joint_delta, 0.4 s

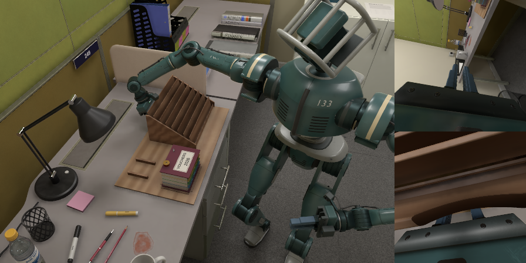R joints 82 95 -116 58 121 -85 -157, 199 -649 44, -15 39 -91, 93 37 1, 36. L joints 50 75 -101 127 -100 -29 61, 377 139 130, 64 -77 -8, -5 7 -100, 13. Torso joints 349. Base. Camera 1007 264 1047, -58 -47 -67, -62 78 -2

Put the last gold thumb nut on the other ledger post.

R479491472507535539494500 B500500500
